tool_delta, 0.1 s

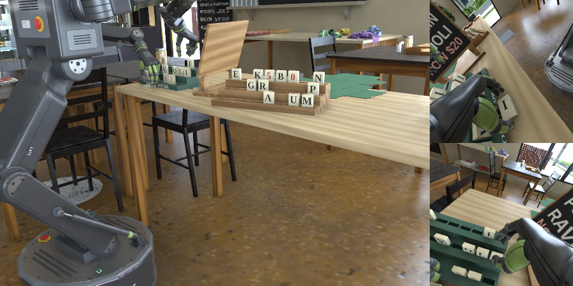R -145 191 1858, -22 92 31, 81 0 59, 31, tips 15 24 124, 24 70 125, 6 70 125, -10 40 66, -22 39 60. L -324 315 1899, -1 100 0, -67 -1 74, 63, tips 15 -8 125, 23 -86 126, 7 -86 125, -10 -40 66, -21 -39 59. Base. Camera 1127, -1 32 95, 100 4 0

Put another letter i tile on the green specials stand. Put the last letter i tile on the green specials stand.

R500500500500500500501t500500500i500500500m500501500r500500500l501500500 L499500504499499499501t500500500i500500500m500500500r500500500l501500500 B500500500
